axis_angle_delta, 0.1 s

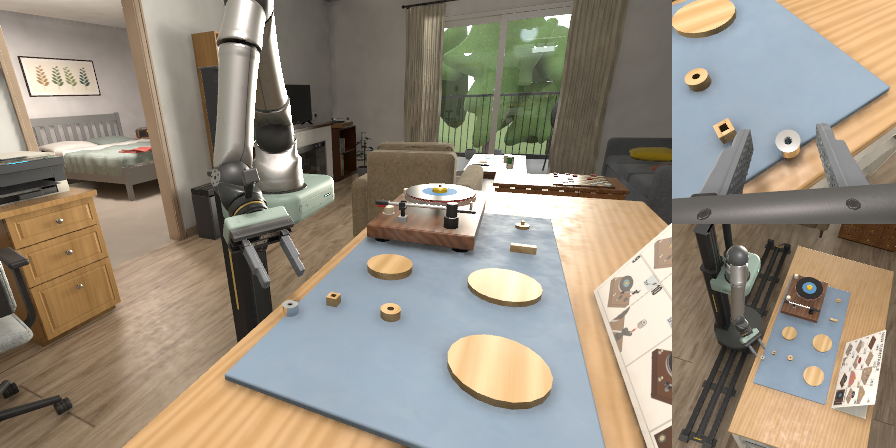R 347 -454 71, 71 -40 -57, -49 -87 0, 52. Base. Camera 668 -895 343, -42 84 -33, 90 43 -4

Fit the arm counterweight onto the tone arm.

position: 0.5 -0.3 -1.0; rotation: -0.66 0.76 0.00 0.6; gripper: 4.5
